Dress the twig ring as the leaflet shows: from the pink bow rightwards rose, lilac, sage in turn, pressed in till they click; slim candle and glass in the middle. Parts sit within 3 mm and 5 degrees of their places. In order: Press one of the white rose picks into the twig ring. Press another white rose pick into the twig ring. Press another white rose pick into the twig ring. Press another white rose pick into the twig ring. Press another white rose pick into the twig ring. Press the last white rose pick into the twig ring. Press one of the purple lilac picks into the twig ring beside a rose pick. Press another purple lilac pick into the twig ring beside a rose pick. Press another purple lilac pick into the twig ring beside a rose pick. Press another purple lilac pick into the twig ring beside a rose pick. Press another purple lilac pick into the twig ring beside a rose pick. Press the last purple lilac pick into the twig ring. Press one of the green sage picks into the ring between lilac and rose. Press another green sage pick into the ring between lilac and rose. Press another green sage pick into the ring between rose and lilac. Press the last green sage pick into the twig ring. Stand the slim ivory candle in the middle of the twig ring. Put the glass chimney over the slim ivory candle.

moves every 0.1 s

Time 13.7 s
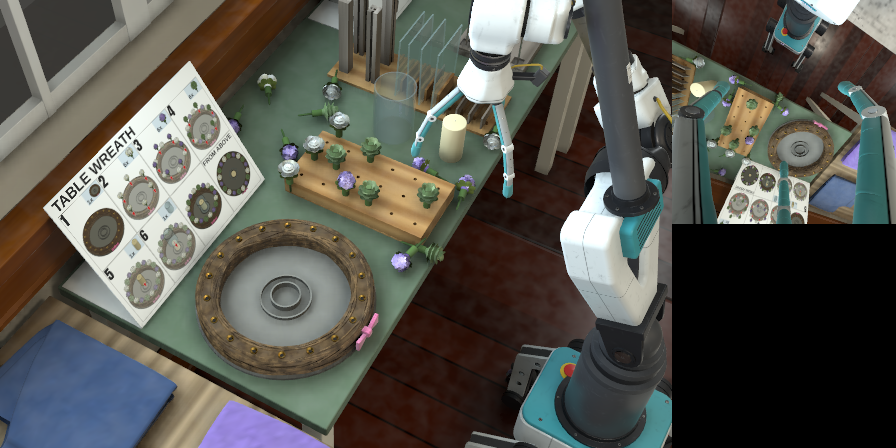C552 R555781506500600500446500416175t500404700i583548700m417548700e596737581

R500499498
R500500499
hold
Re500500503
Re501497503
hold
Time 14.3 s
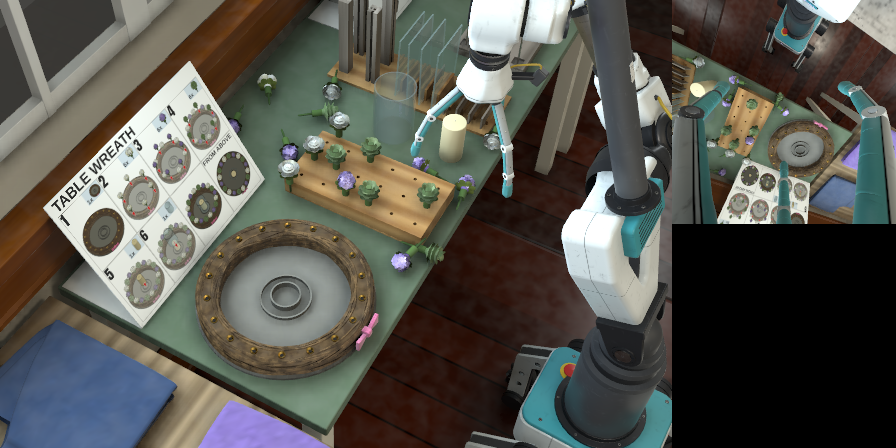C552 R554781506500600500446500416175t500404700i583548700m417548700e597737581

Re502495503
Re502494504
Re504491503
R501500498e504491503
Re504490504
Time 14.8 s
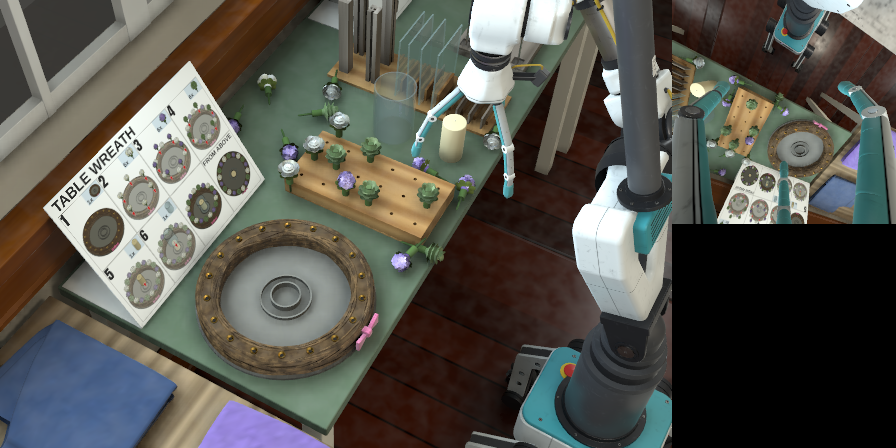C552 R555781506500600500446500416175t500404700i583548700m417548700e598733582

Re504489504
Re505487504
Re505487503
Re505487503
Re504487503
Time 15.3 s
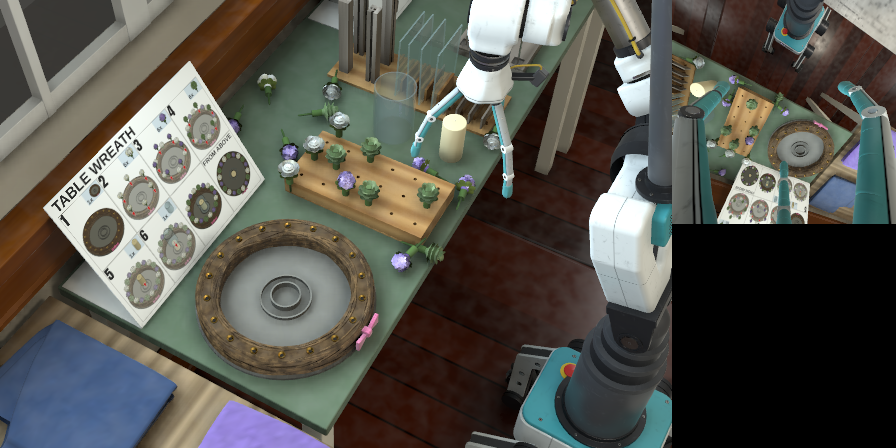C552 R555781506500600500446500416175t500404700i583548700m417548700e600726582

Re505485503
Re505484502
Re505484502
Re504485502
Re504485502
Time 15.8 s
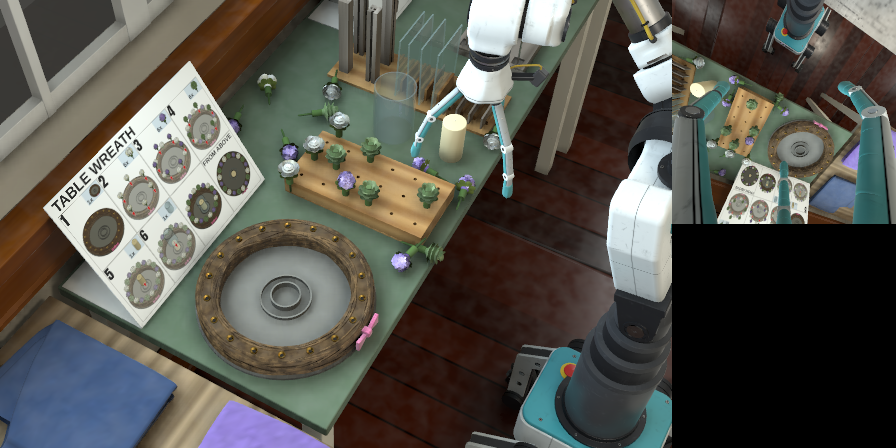C552 R554781506500600500446500416175t500404700i583548700m417548700e603719582

Re503485502
Re503484502
Re503483502
Re503483501
Re502484501
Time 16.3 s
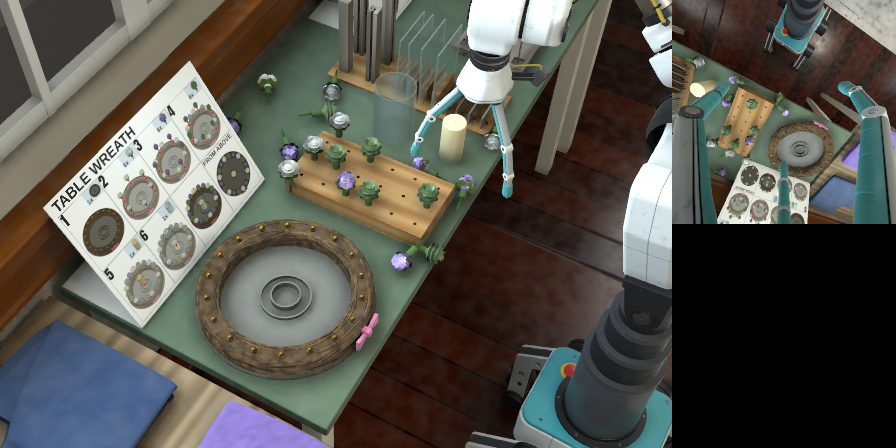C552 R555781506500600500446500416175t500404700i583548700m417548700e604711582

R501500498e502484501
Re501484501
R501499498e501484501
Re500485501
Re500485501
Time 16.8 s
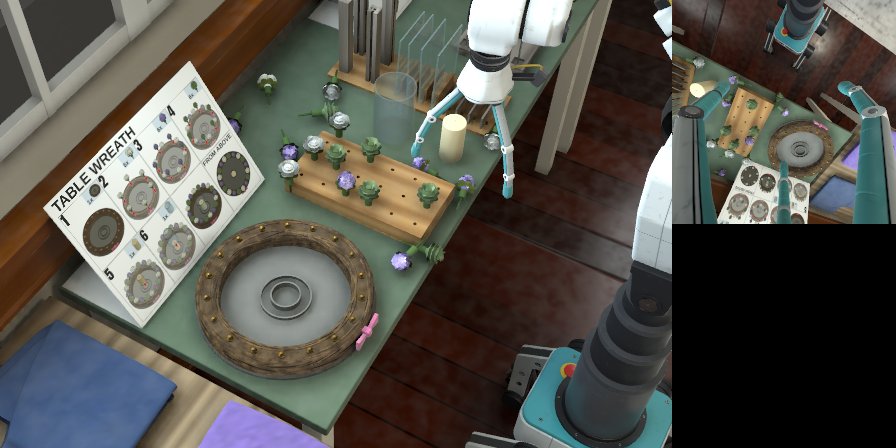C552 R555781506500600500446500416175t500404700i583548700m417548700e604703582

Re500485501
Re500485501
Re499486501
Re499486502
R500498498e499489502
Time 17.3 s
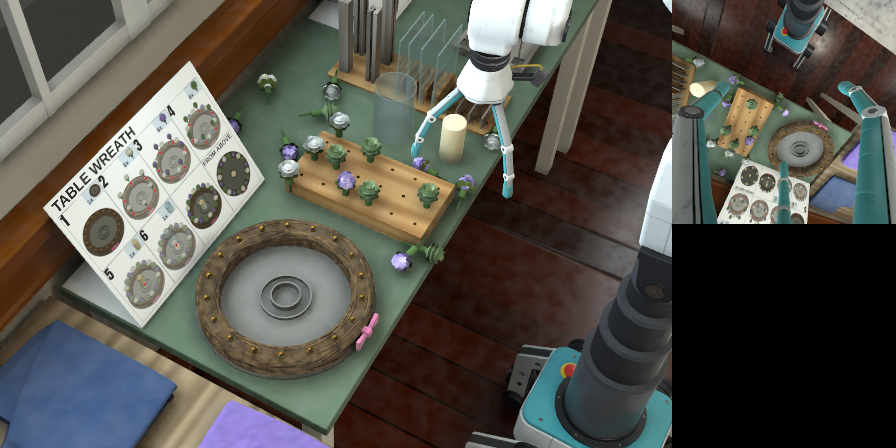C552 R555781506500600500446500416175t500404700i583548700m417548700e604697582

Re499491502
Re499493502
hold
Re500495502
R501498499
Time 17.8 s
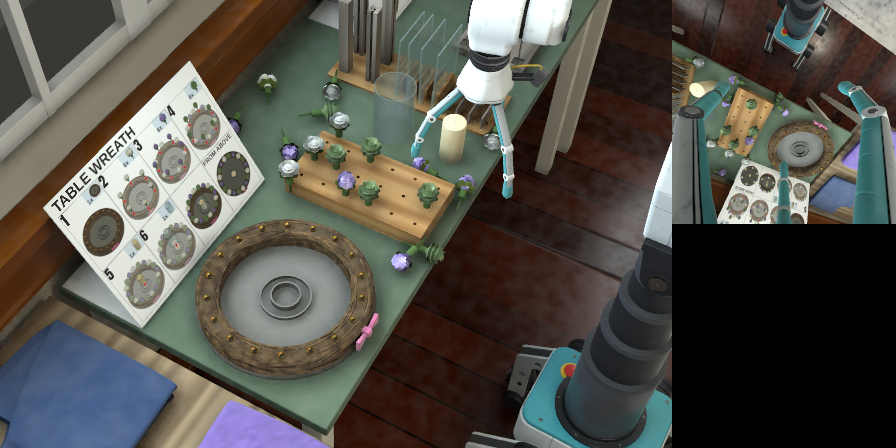C552 R555781506500600500446500416175t500404700i583548700m417548700e603693582

hold
R501499498
hold
hold
B500501500
B503508500
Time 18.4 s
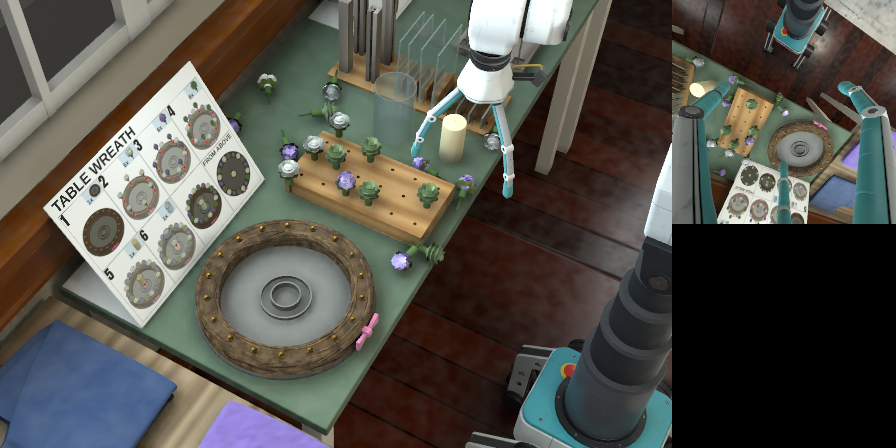C552 R555781506500600500446500416175t500404700i583548700m417548700e603693582

B508521500
B514535500
B517547500
B520554500
B521555500
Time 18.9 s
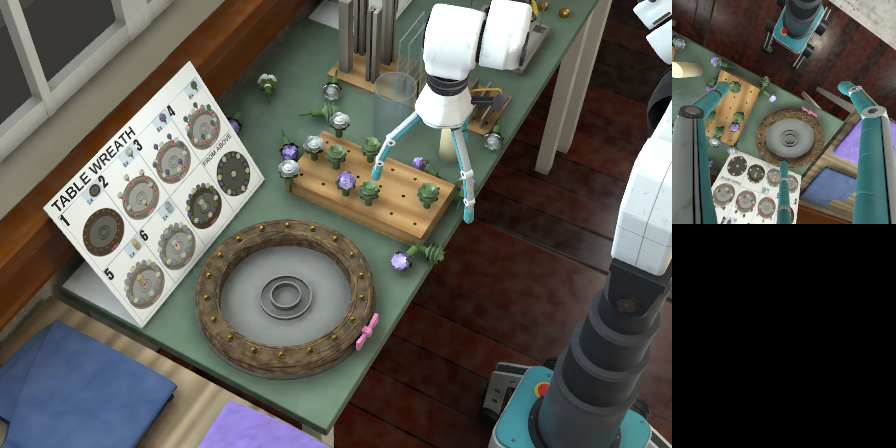C552 R535781491500600500446500416175t500404700i583548700m417548700e584692567

B520552500
B518545500
B515536500
B510524500
B504510500
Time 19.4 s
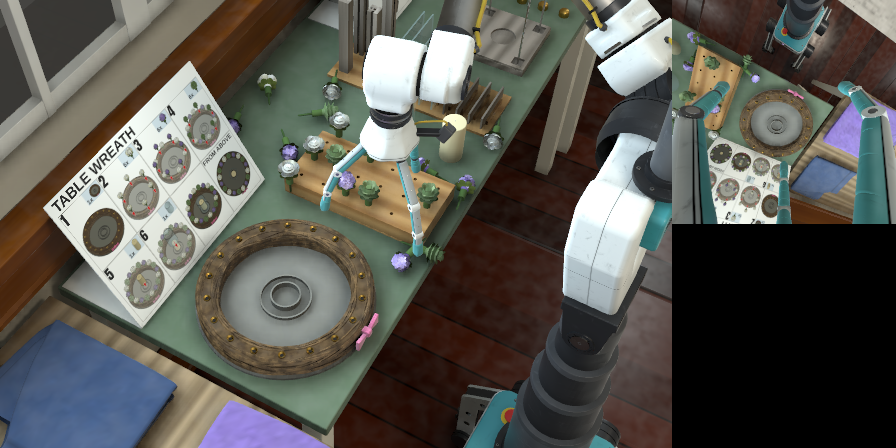C552 R517781478501600500446500416175t500404700i583548700m417548700e567693555

hold
hold
hold
hold
hold
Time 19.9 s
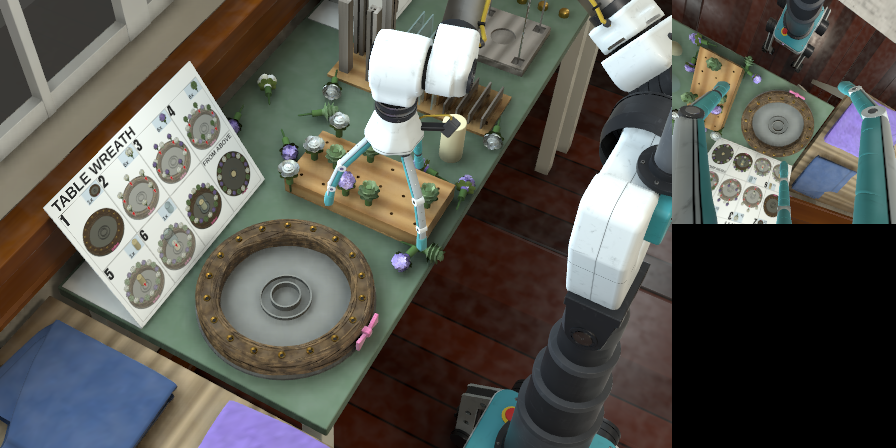C552 R518781480500600499446499416175t500404700i583548700m417548700e567693555

hold
hold
hold
hold
R498501510t500502500i498499500m502499500
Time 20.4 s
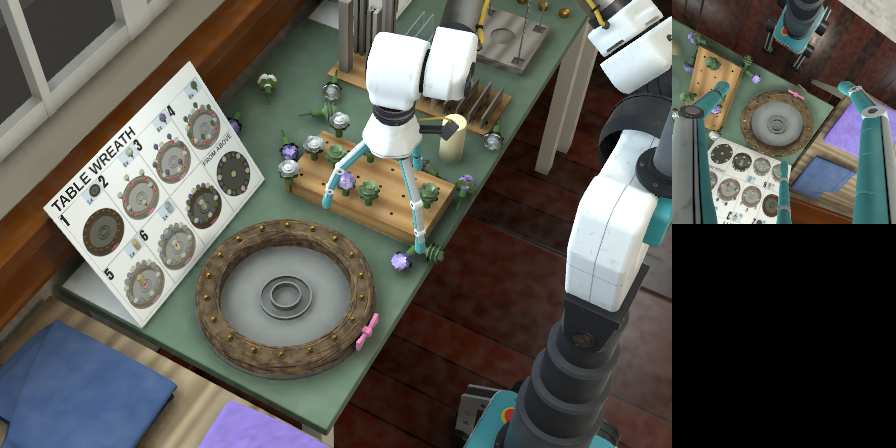C552 R518781479500600500446500416175t500404700i583548700m417548700e566693555

R494504523t500508500i493496500m507496500
R489508542500497500500t500512500i490494500m510494500
R485512557500493500500t500511500i490494500m510494500
R482515566500488500500t500511500i490495500m509495500e523526536
R481517569501484500500t500511500i490495500m510495500e524527534
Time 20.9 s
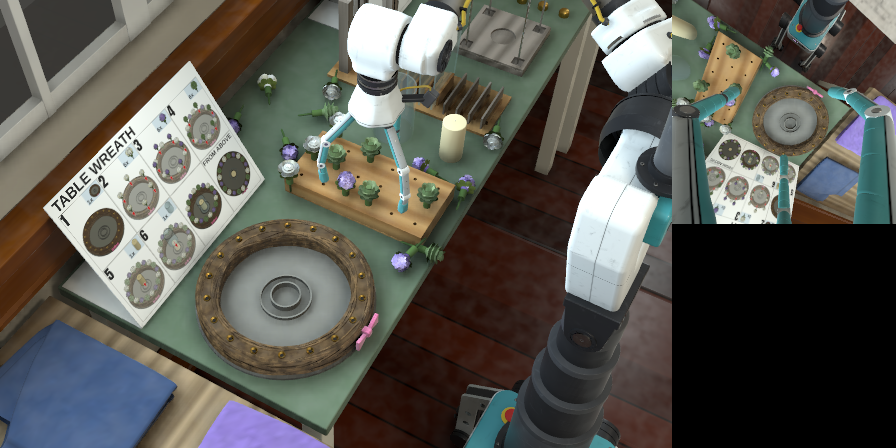C552 R512785501500600499455499411145t500421700i568540700m431540700e573700566

R481518570501482501500t500511500i491495500m509495500e523527530
R482519571501482501500t500511500i491494500m509494500e522528527
R481519571501483501500t500511500i491494500m509494500e521526524
R481519572501484500500t500511500i490494500m510494500
R480518571501484500500t500511500i490495500m510495500
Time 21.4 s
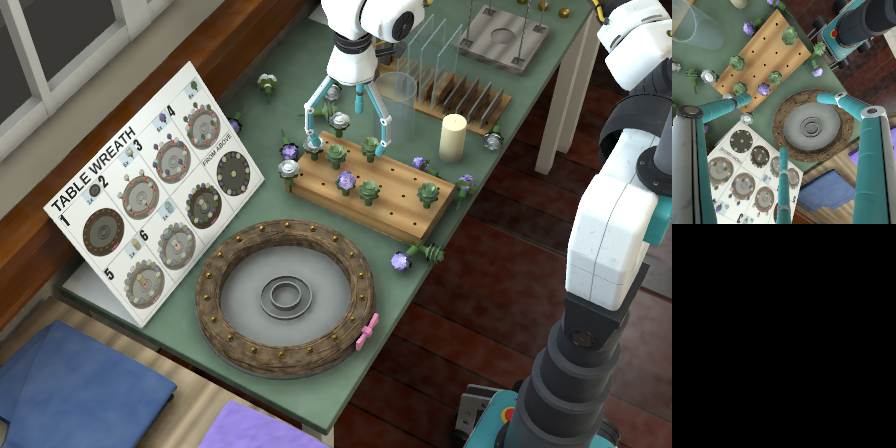C552 R504793530500600499477499403113t500438700i555531700m445531700e582712578

R481519571501484500500t500511500i490494500m510495500
R481519571501483501500t500511500i490494500m510494500e510520511
R481518571502483501500t500512500i490494500m510494500
R481518570502483501500t500512500i490494500m510494500
R482518568502485501500t500512500i490494500m510494500
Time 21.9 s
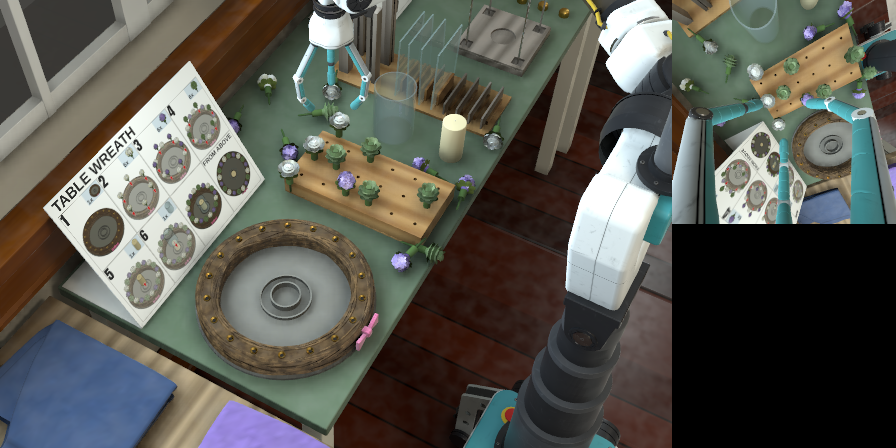C552 R495803565501600499505499400073t500459700i537521700m462522700e585721582

R484517561501489501500t500505500i490494500m510494500
R486514552501494501500t500509498i488493498m512493498
R490510539t500503500i498499500m501499500
R493506527t500505499i494497499m506497499e492504497
R496503515t500500501i502502501m498501501e495502498
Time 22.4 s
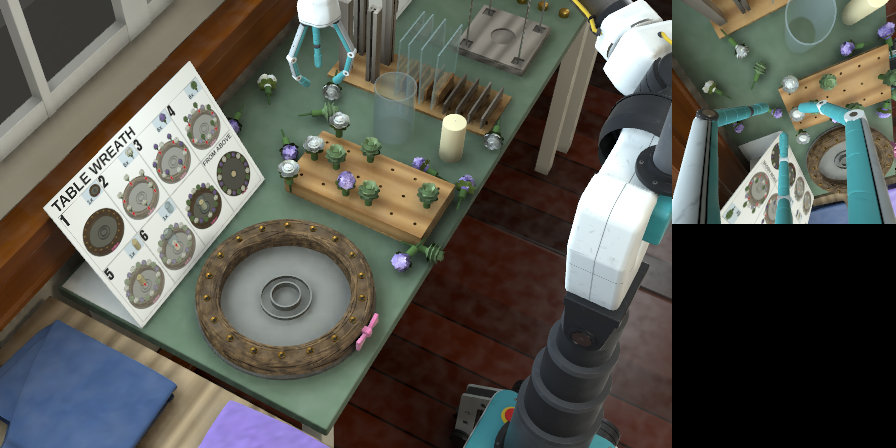C552 R490809586500600499513499401050t500467699i526515699m473515699e582728582

hold
hold
hold
hold
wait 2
R501498497
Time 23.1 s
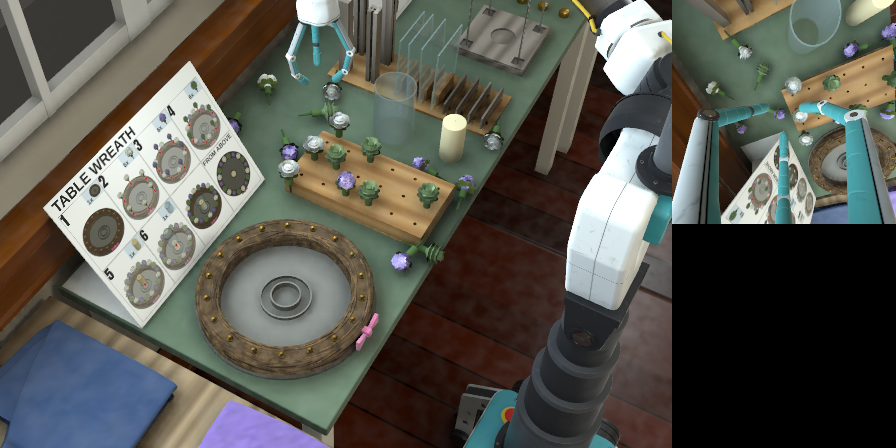C552 R490809587500600500513500401053t500467700i528517700m471516700e582727582

R500497496
hold
hold
R501498498
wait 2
R499504495498498500500t500501500i499499500m501499500
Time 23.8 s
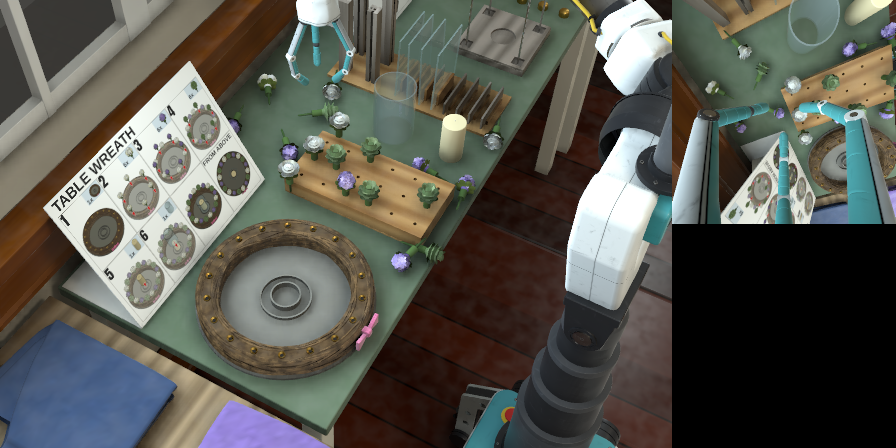C552 R490809586500600500513500401053t500467700i528517700m471516700e582727582

R498510492496496500500t500506498i493495498m507496498
R497519489490491501500t500502500i499499500m502499500
R496525488484485502500
R495531486480481504500
R494534485478480505500t500499500
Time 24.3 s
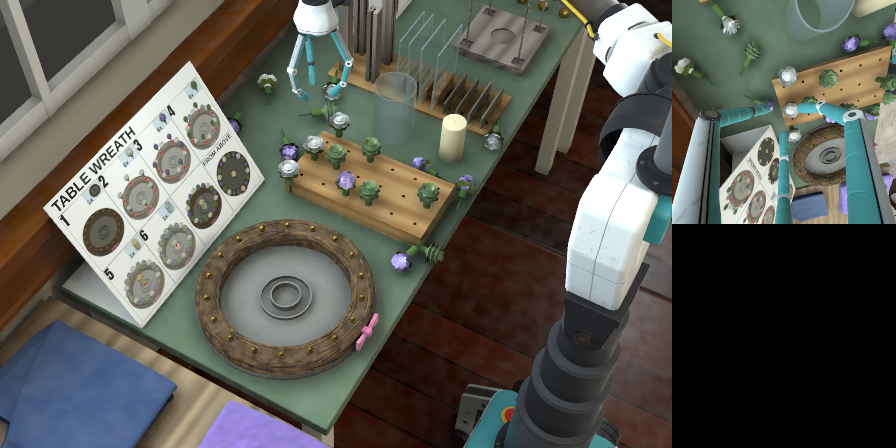C552 R488816582499599486525487404048t500469700i527515699m474515699e580735582

R495534485481483505500
R497530487485486505500e488527493
R498524488491492504500e491519495
R500518491496496502500e493511496
R501511494e497508498
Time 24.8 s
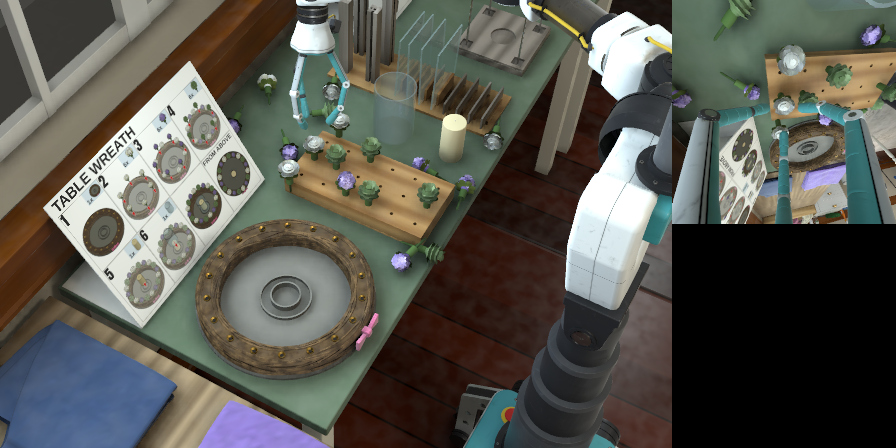C552 R486830575499593462547467418049t500469699i527515700m474515700e576746580

R501505496
hold
hold
hold
R501505496
R501512493500501500500
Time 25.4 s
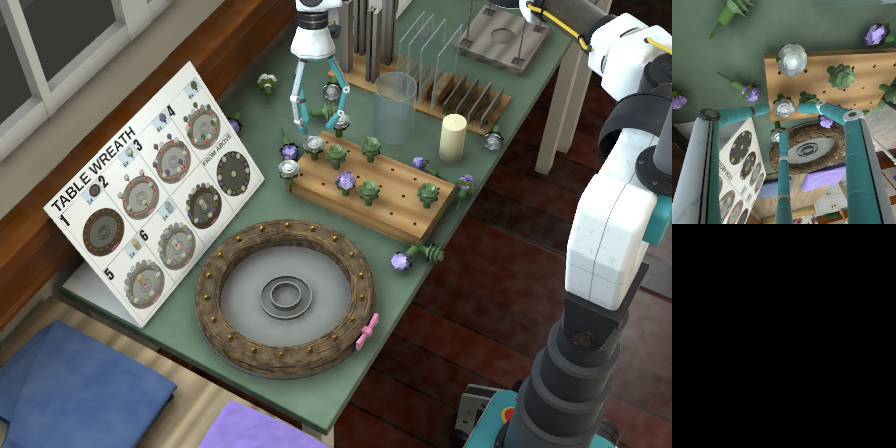C552 R486832574499593462547467418049t500469699i527515700m474515700e576747580

R501518490
R501519490
R501517491
R500513492t500503500i497499500m503499500
R500508494t500505500i495498500m505498500
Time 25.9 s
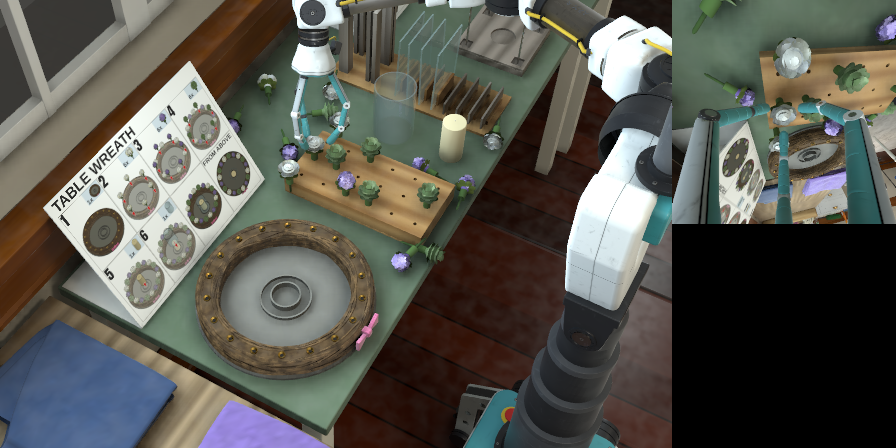C552 R486840571498593462546467418048t500469699i527515700m474515700e576751579

Ri496497500
Rt500505500i496497500m504497500
R501498499t500505500i496497500m504497500
Rt500501500i499500500m501499500
Rt500506498i491495497m509494497
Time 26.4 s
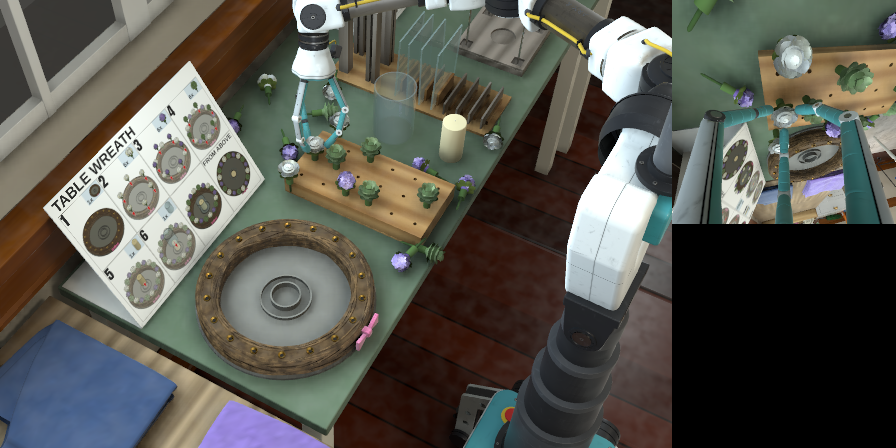C552 R486841570498593462546467418039t500474700i522513700m478513700e576751579

Rt500513496i482490494m518489494
Rt500518494i477486491m524486491
hold
Rm523488491
hold
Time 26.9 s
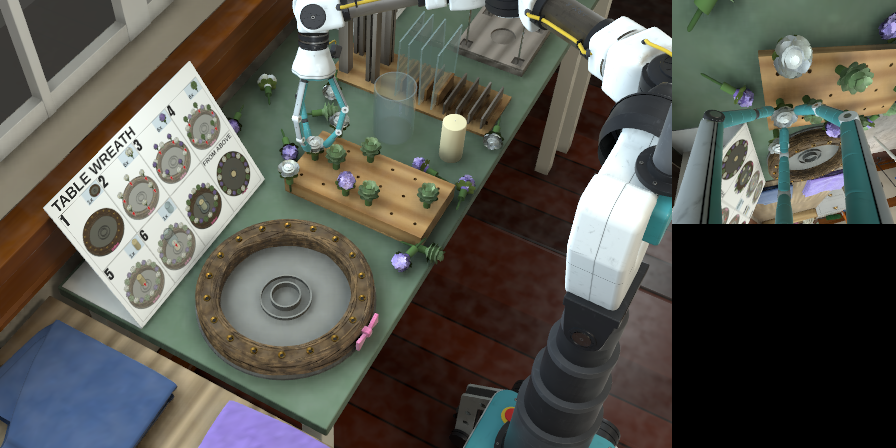C552 R486841570498593462546467418035t500477698i521512699m480512699e576751579

R501497499
R501487499i477487492m522487492
R500474498e500486501
R500460496
R499453490501501500500
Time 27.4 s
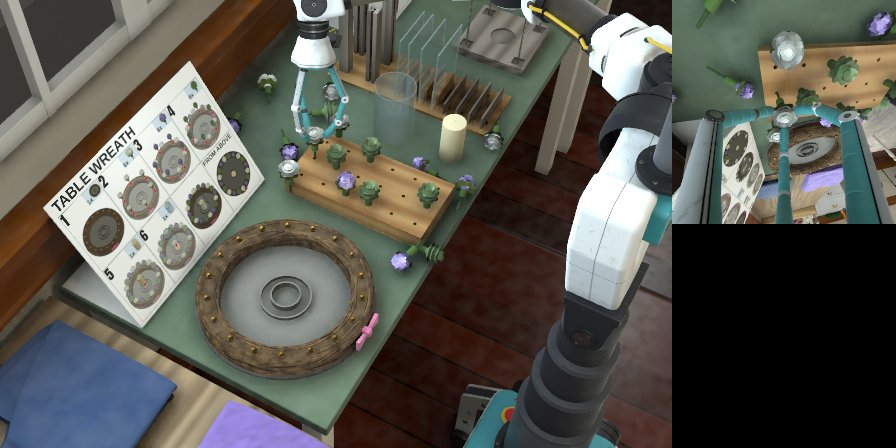C552 R486832570498593462546467418035t500477698i521512699m480512699e577747580

R494454474501503500500
R488459455500505500500e496480498
R483469437500507500500e492483495
R481478427500508500500e485485491
R481491424500508499500e482493488
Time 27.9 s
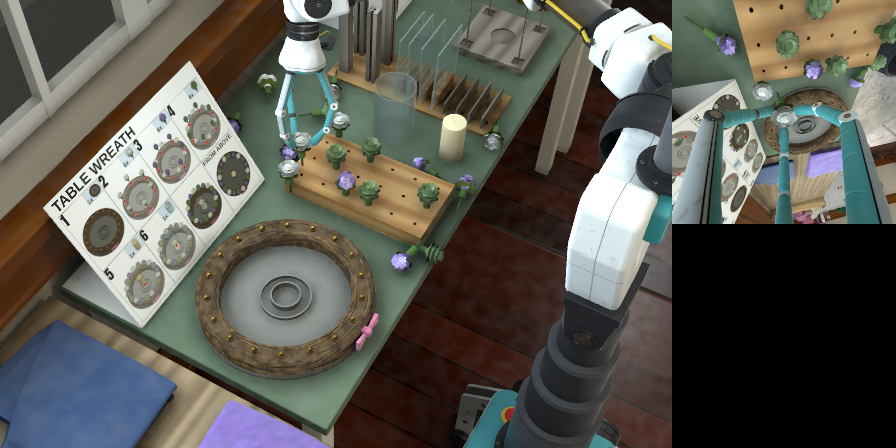C552 R480818547495593464539468413034t500477698i521512699m480512699e575738579

R481501427499508500500e478500486
R484513438499506500500e479507486
R488523453499505500500e483511488
R493526472
R497524487
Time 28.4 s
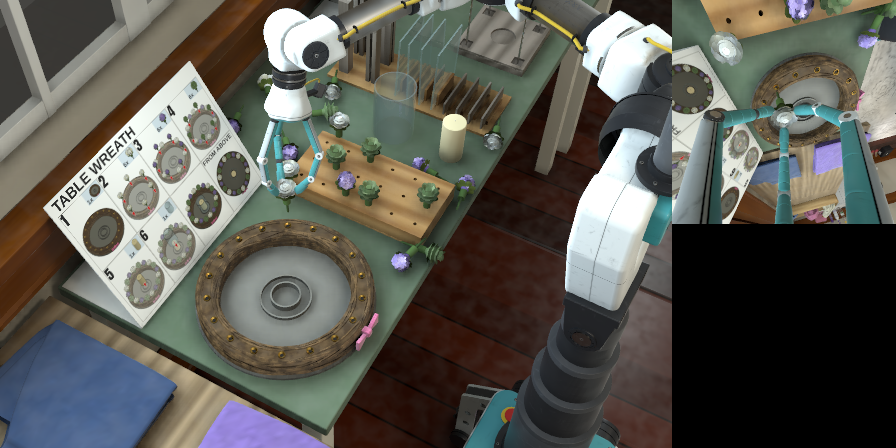C552 R473825525493593464531468411034t500477698i521512699m480512699e567740574

R500515495
R501506499500500501500
Rt500515496i477488492m523488492
hold
hold
R500500499t500524492i465481485m534481485
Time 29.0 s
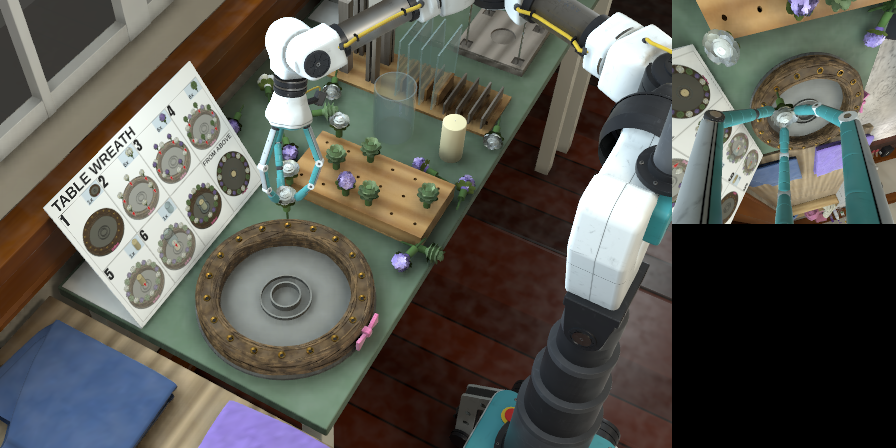C552 R473828525492593463531468411035t500477698i521512699m480512699e567742574

R501503499499500501500t500532488i457476479m542476479
R501505500498500501500i456476478m543476478
R502506500498500501500
R501505500498500501500
R501505499
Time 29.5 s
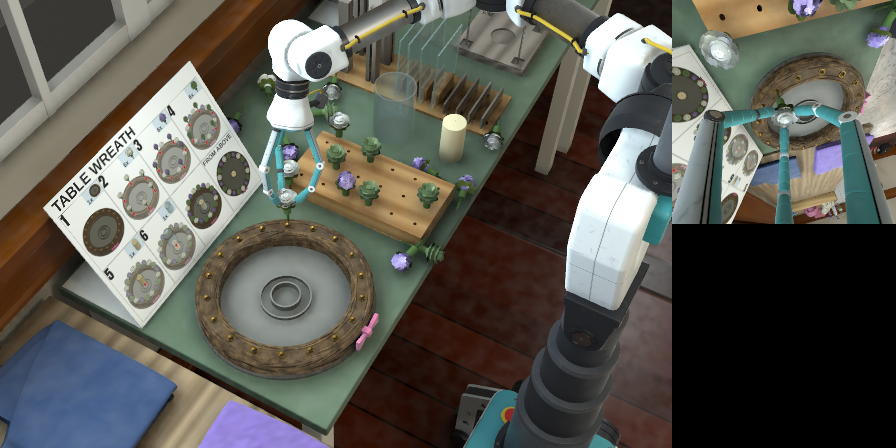C552 R473830526491592461532466412033t500478698i520512699m480512699e568744574

R501506499
R500506499
R500506498
R500506498
R501506498
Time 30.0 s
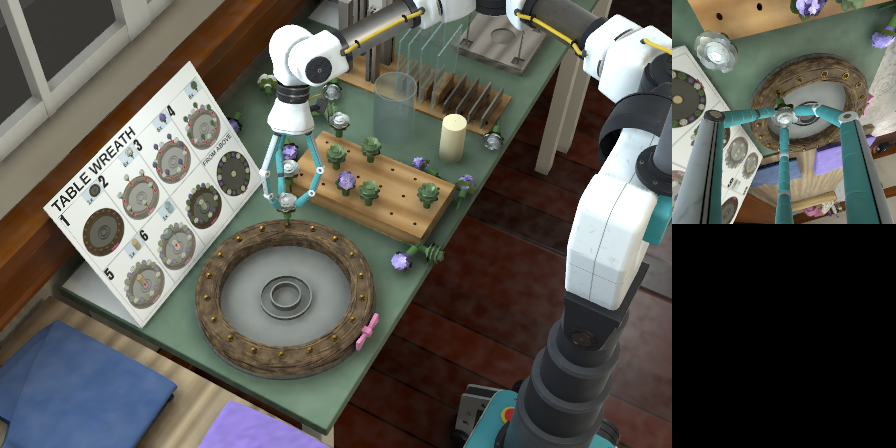C552 R473834525491591461532465412033t500478698i520513699m480512699e568746574

R500506499i456475477m544476477
R500506499
R500506499
R501506499
R501506499
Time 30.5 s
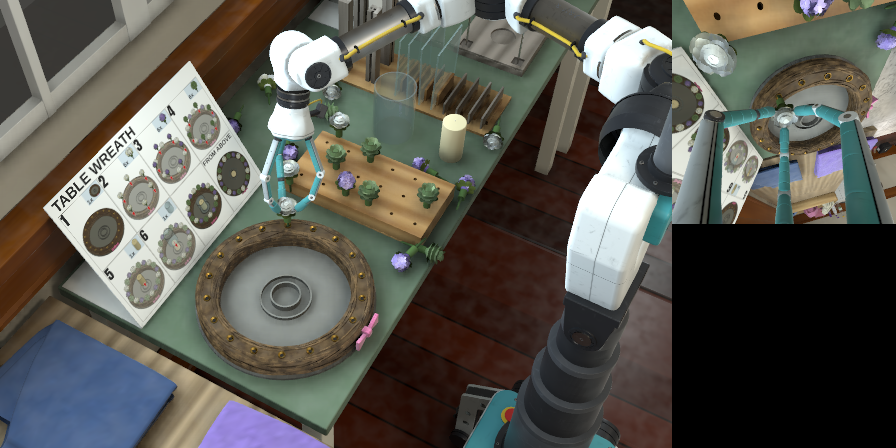C552 R473837525490591460532465412033t500478698i520512699m481512699e568748574

R501506499
R501506499e499501499
R500506499
R500505499
R500506499
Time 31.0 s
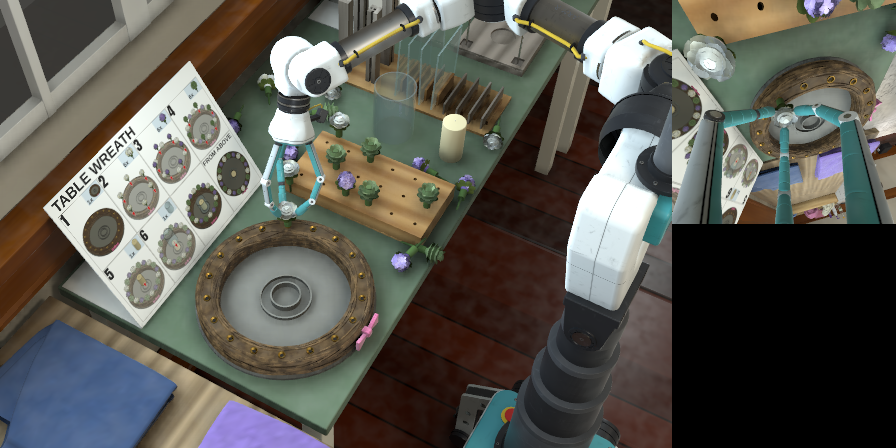C552 R473840525490591460532465412033t500478698i520512699m481512699e567749574

R501506499
R501509499
R501511499t500529490i456476478m544477478
R501512499
hold
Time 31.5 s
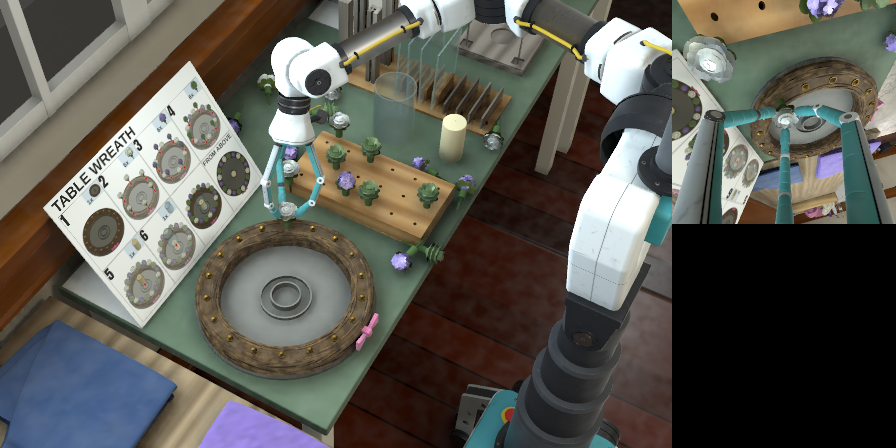C552 R473840526490591460532465412033t500480697i520514699m480514699e567750573

R499500499500500500500t500530488i458473478m542473478
R500500498
hold
R501501498501500500500
hold
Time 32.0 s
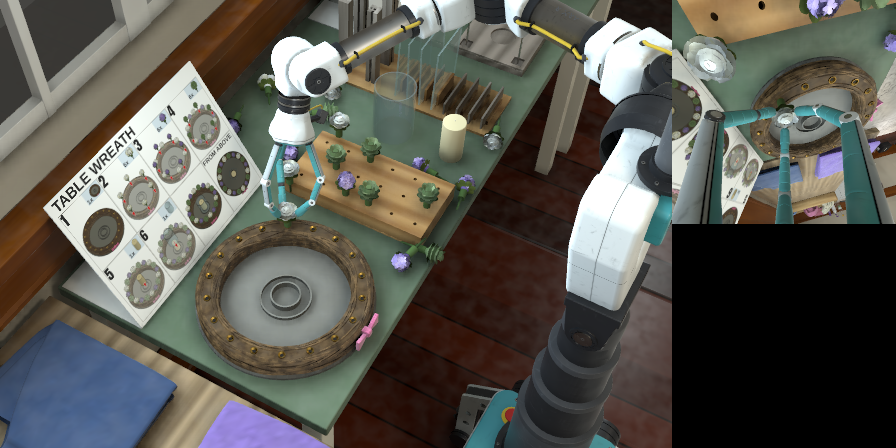C552 R473840526490591460532465412033t500480697i520513699m480513699e567750573

R500501498
R500499499500500500500
hold
hold
Ri457475479m542475479
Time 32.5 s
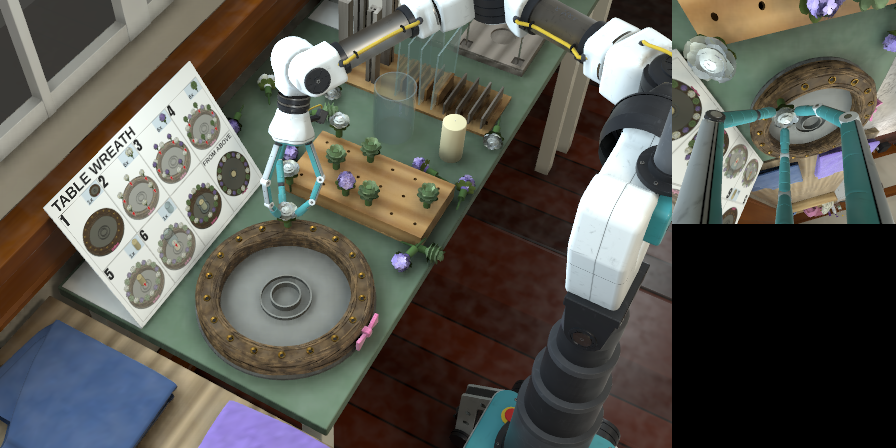C552 R473840526490591460532465412033t500480697i520513699m480513699e567750574

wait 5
Rt500520493i471483488m529483488
R501500498t500505498i493496498m507496498
R501500497501500500500t500499500i501500500m499500500
Rt500499500i501501500m499501500
Rt500499500i501501500m499501500
Rt500499500i501501500m499501500
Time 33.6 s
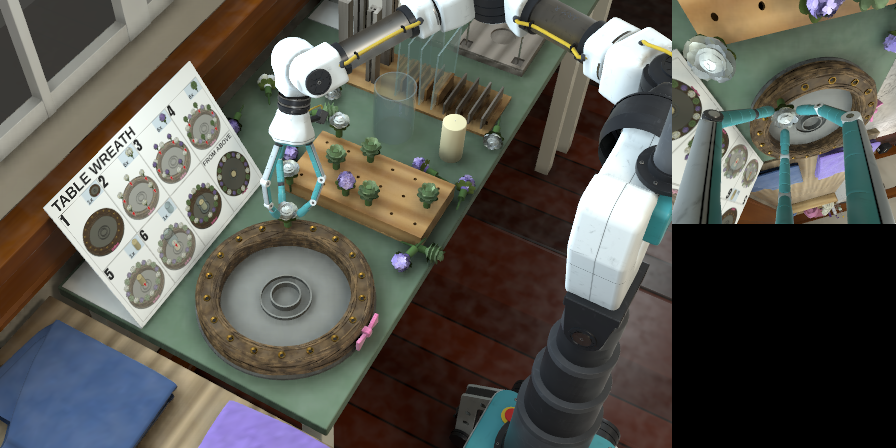C552 R473840526490591460532465412040t500476698i523515699m478515699e568750574

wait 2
R501496500
R502486504
R502473511501501499500
R502459525502501499500m499500500
R502455540503501498500t500496501i503501500m497501500e507475506
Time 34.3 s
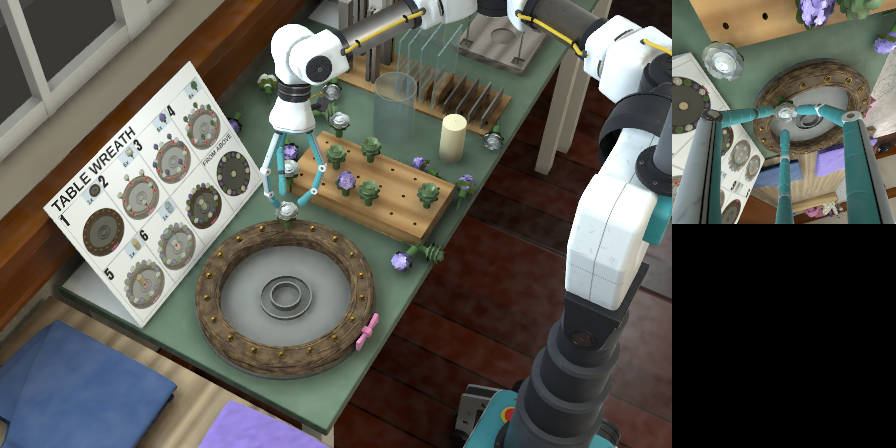C552 R474835528490592461532466412040t500476698i523515699m477515699e569746575

R502463556504502497500t500494501i503500500m496501500
R501479562505502497500t500495501i503500500m497500500
R501500557505502497500t500497501
R500514544504501498500
R500521523
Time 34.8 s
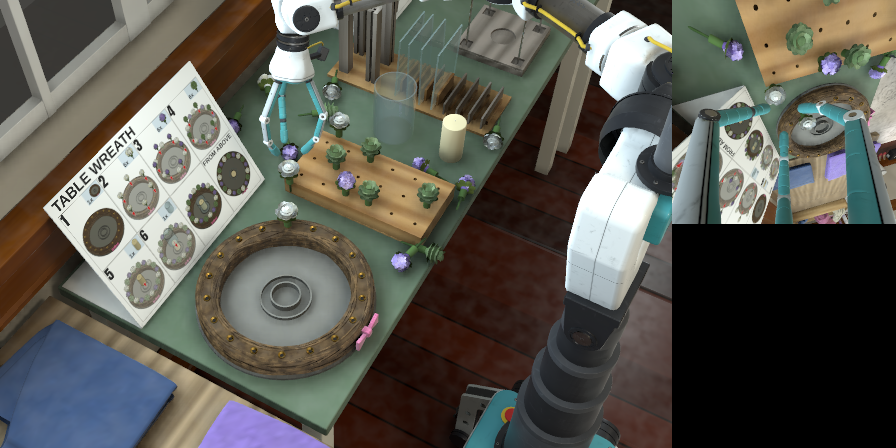C552 R474825553493594466528470409049t500469699i527516699m473516699e571742576

R499520507502500499500
R499512498
R500505497
hold
hold
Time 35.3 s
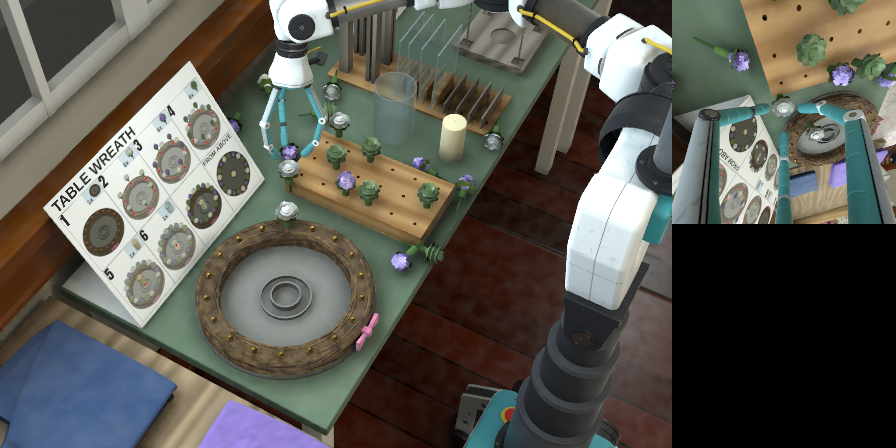C552 R474832556494595468528471408049t500469699i527516699m473515699e570745575

hold
hold
R500505496e498500498
R499512494499500501500
R499518492
R499520492
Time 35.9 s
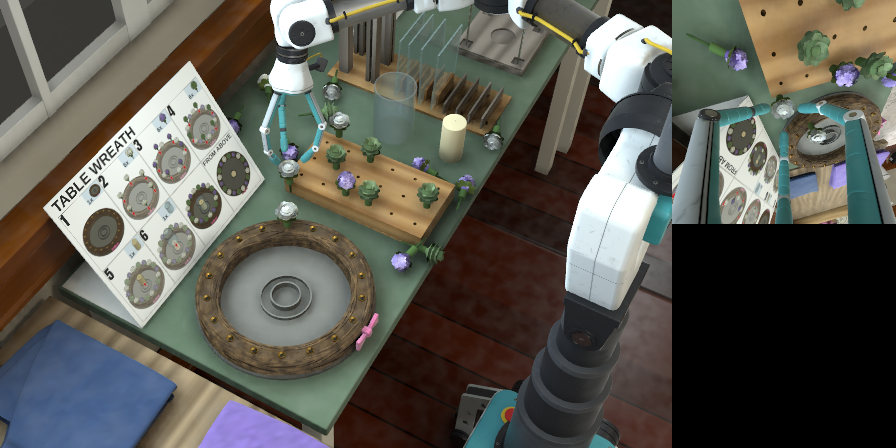C552 R474835555493594468528471409049t500469699i527516699m473515699e569746575

R499517493
R499513493t500503500i498499500m502499500
R500508495t500505500i496498500m504498500
hold
Rt500505500i496498500m503498500
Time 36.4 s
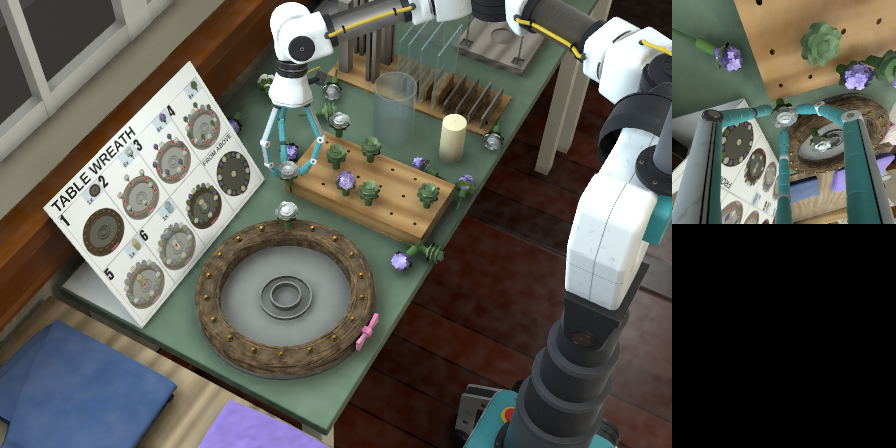C552 R473841553493594467528470409041t500474699i523514699m477514699e568750574

Rt500505500i496498500m503498500
Rt500500501i496497500m499500500
Rt500501500i499499500m501499500
Rt500508497i492494497m510494497
Rt500515495i486491495m518490495
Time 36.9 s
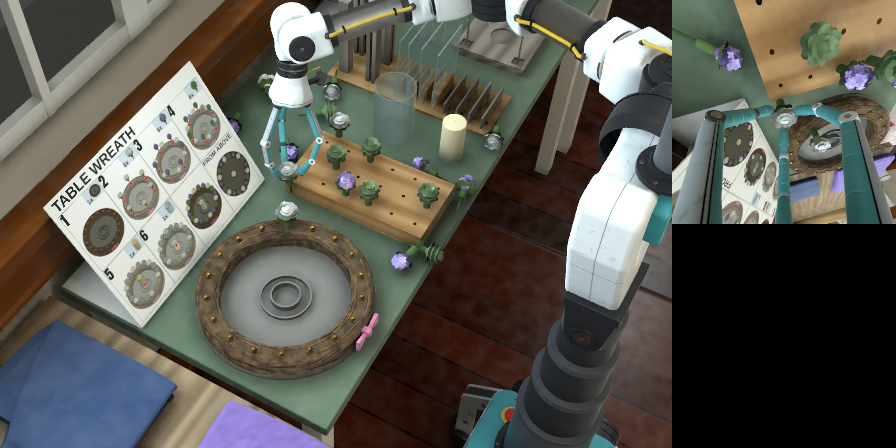C552 R473841553493594467528471409039t500475700i521513700m476514699e568750574

Rt500513496i485491495
Rm515490495
hold
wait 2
R500496499
R500487499
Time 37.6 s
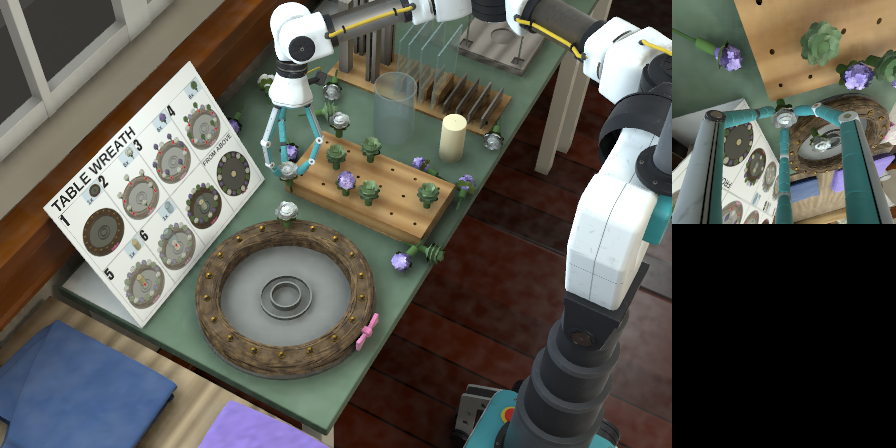C552 R473841553493594467528470409035t500477699i520512699m479513699e568750574

R501475498
R502463497e504481504
R505456494500501500500e507477506
R513457481500504500500e518476512
R523462467500508501500e526477517
